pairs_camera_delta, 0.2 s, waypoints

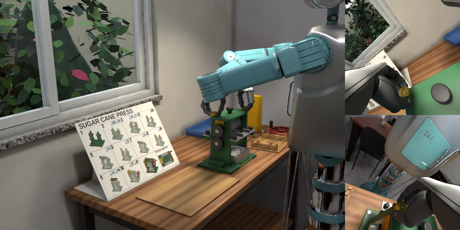R 317 -34 1701, 3 96 27, 51 21 -83, 20, tips 17 29 124, 22 63 124, 5 65 124. L 174 -11 1622, 3 97 26, 93 7 -37, 21, tips 16 -28 124, 22 -63 124, 4 -65 124. Base. Camera 647, -2 -97 -26

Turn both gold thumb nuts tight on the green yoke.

R: position x=-1 y=+0 z=-1 rotation rx=+0.6 ry=+23.2 rz=+6.2 grip=-15 thumb thumb_x=+1 thumb_y=+34 thumb_z=-15 index index_x=-2 index_y=-21 index_z=-8 middle middle_x=+0 middle_y=-12 middle_z=-4 | L: position x=-2 y=+0 z=-1 rotation rx=+0.6 ry=+23.2 rz=+6.2 grip=-16 thumb thumb_x=+4 thumb_y=-37 thumb_z=-16 index index_x=-2 index_y=+23 index_z=-9 middle middle_x=+0 middle_y=+13 middle_z=-5 | base forward=+0 left=+0 turn_left=+0.0
